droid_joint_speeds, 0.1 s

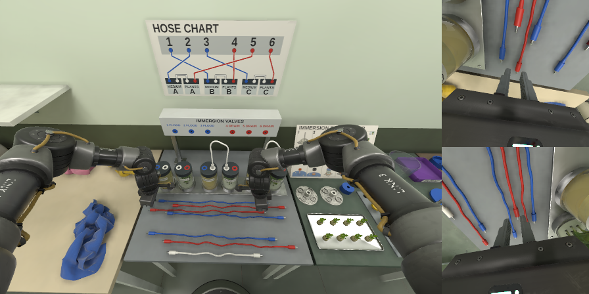R joints 78 14 -118 90 -69 -13 80, 467 -177 75, -1 -17 -98, 100 -2 0, 21. L joints 80 30 -123 90 -61 -14 60, 488 313 69, 1 18 -98, -100 3 0, 21. Torso joints 885. Base. Head 0 45. Camera 132 0 784, 71 0 -70, 0 -100 0

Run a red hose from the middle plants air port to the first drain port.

[0.00, 0.00, 0.00, 0.00, 0.00, 0.00, 0.00, 0.81, 0.00, 0.00, 0.00, 0.00, 0.00, 0.00, 0.00, 0.81, 0.000, 0.000, 0.000, 0.00, 0.00, 0.00]
